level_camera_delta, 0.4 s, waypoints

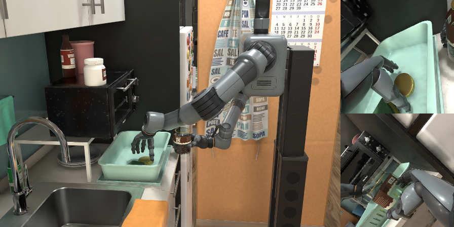R 47 617 1528, -70 1 -72, -72 0 70, 74, tips 15 3 124, 28 92 125, 6 94 125, -17 94 121. L -122 642 1463, -1 100 0, 55 0 -84, 94, tips 17 9 123, 29 -102 125, 6 -102 125, -18 -102 121. Camera 689, 0 29 96, 100 2 0

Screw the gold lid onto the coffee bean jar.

R500499500500500500486t504545493i498471498m500485499r500493500 L503533499500500500499t500500500i500500500m500500500r500500500
